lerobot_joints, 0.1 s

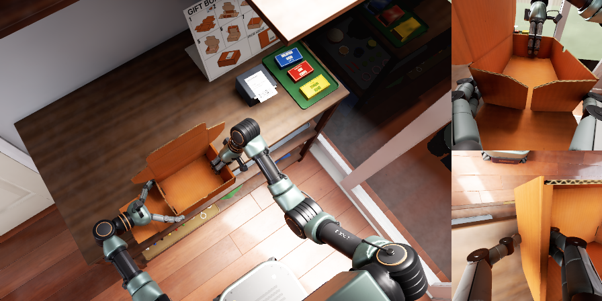R joints 36 -5 74 16 -106 -81, 598 -114 883, 3 35 -94, 0 94 35, 20, tips 0 -16 142, 12 22 146, -12 22 147. L joints 37 9 46 80 -91 -6, 607 104 898, 5 -96 -29, -100 -6 2, 126, tips 0 90 135, 12 -79 142, -12 -79 143. Torso joints 719. Base. Camera 278 94 2089, 28 -20 -94, -56 -83 1
{"right_j1.pos": 35.8, "right_j2.pos": -5.5, "right_j3.pos": 73.8, "right_j4.pos": 16.4, "right_j5.pos": -106.0, "right_j6.pos": -81.3, "right_grip.pos": 16, "right_thumb_x.pos": 0.0, "right_thumb_y.pos": -15.7, "right_thumb_z.pos": 141.9, "right_index_x.pos": 11.5, "right_index_y.pos": 21.8, "right_index_z.pos": 146.3, "right_middle_x.pos": -11.5, "right_middle_y.pos": 21.9, "right_middle_z.pos": 146.8, "left_j1.pos": 37.1, "left_j2.pos": 9.1, "left_j3.pos": 45.9, "left_j4.pos": 80.1, "left_j5.pos": -91.3, "left_j6.pos": -6.3, "left_grip.pos": 100, "left_thumb_x.pos": 0.0, "left_thumb_y.pos": 89.5, "left_thumb_z.pos": 135.4, "left_index_x.pos": 11.5, "left_index_y.pos": -78.5, "left_index_z.pos": 142.2, "left_middle_x.pos": -11.5, "left_middle_y.pos": -79.1, "left_middle_z.pos": 143.1, "t1.pos": 718.5, "forward.pos": 0.0, "left.pos": 0.0, "turn_left.pos": 0.0}

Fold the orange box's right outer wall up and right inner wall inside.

{"right_j1.pos": 35.1, "right_j2.pos": -4.5, "right_j3.pos": 74.4, "right_j4.pos": 18.9, "right_j5.pos": -105.3, "right_j6.pos": -81.0, "right_grip.pos": 1, "right_thumb_x.pos": 0.0, "right_thumb_y.pos": -4.7, "right_thumb_z.pos": 138.9, "right_index_x.pos": 11.5, "right_index_y.pos": 3.8, "right_index_z.pos": 139.3, "right_middle_x.pos": -11.5, "right_middle_y.pos": 1.9, "right_middle_z.pos": 138.8, "left_j1.pos": 37.1, "left_j2.pos": 9.1, "left_j3.pos": 45.7, "left_j4.pos": 80.1, "left_j5.pos": -91.2, "left_j6.pos": -6.4, "left_grip.pos": 100, "left_thumb_x.pos": 0.0, "left_thumb_y.pos": 70.6, "left_thumb_z.pos": 144.4, "left_index_x.pos": 11.5, "left_index_y.pos": -65.5, "left_index_z.pos": 147.2, "left_middle_x.pos": -11.5, "left_middle_y.pos": -58.1, "left_middle_z.pos": 150.1, "t1.pos": 718.5, "forward.pos": -0.1, "left.pos": -0.1, "turn_left.pos": 0.0}
